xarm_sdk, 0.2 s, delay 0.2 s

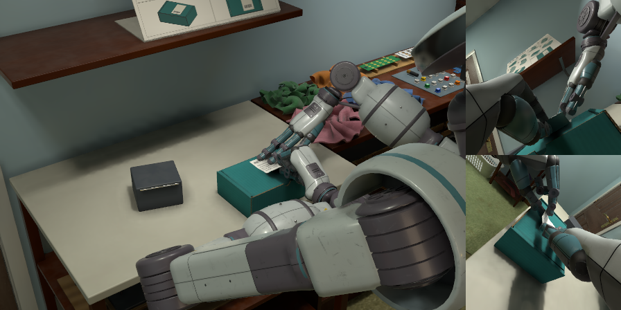R 761 -191 852, 23 6 -97, -1 100 6, 34, tips 73 128 92, 38 177 120, 7 188 128. L 674 -64 903, 87 0 -50, -50 0 -87, 0, tips 23 -48 153, 25 -68 154, 9 -56 78. Base. Camera -320 765 1732, 71 -48 -52, -57 -82 -2
right.set_servo_cartesian([761.1, -191.3, 851.9, 176.2, 13.6, 179.5])
right.set_gripper_position(244)
right.move_thumb(73.2, 127.9, 91.6)
right.move_index(37.6, 176.8, 120.2)
right.move_middle(6.6, 188.1, 128.0)
left.set_servo_cartesian([674.0, -64.0, 902.8, -119.8, -0.1, -89.7])
left.set_gripper_position(0)
left.move_thumb(23.1, -48.2, 153.0)
left.move_index(24.8, -68.0, 154.5)
left.move_middle(8.8, -55.9, 78.1)
base.move(0.0, 0.0, 0.0)

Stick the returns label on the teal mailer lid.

right.set_servo_cartesian([761.6, -195.0, 840.7, 180.6, 13.2, 180.7])
right.set_gripper_position(144)
right.move_thumb(73.1, 127.6, 91.3)
right.move_index(41.7, 171.0, 126.5)
right.move_middle(7.7, 184.6, 129.0)
left.set_servo_cartesian([674.8, -64.3, 902.3, -119.8, -0.1, -89.7])
left.move_thumb(21.9, -43.3, 151.9)
left.move_index(23.8, -73.0, 154.4)
left.move_middle(8.8, -56.0, 79.1)
base.move(0.0, -0.1, 0.0)
